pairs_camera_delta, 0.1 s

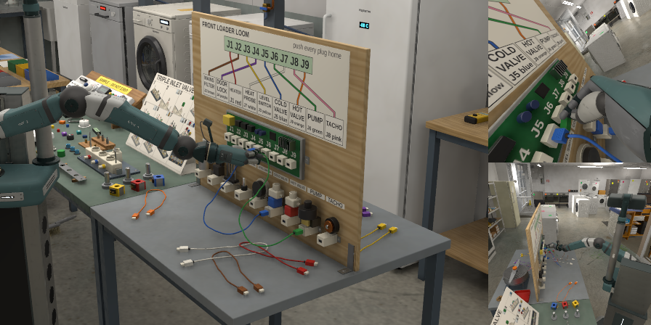R 50 -27 2311, 80 -5 59, 57 37 -74, 0, tips 10 54 118, 20 33 117, 7 44 70. Base. Camera 995, -1 -94 -33

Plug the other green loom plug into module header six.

position x=+0 y=+0 z=+3 rotation rx=+0.0 ry=-0.1 rz=+0.1 thumb thumb_x=+5 thumb_y=-14 thumb_z=+6 index index_x=-2 index_y=+16 index_z=+8 middle middle_x=+0 middle_y=+0 middle_z=+4 | base forward=+0 left=+0 turn_left=+0.0
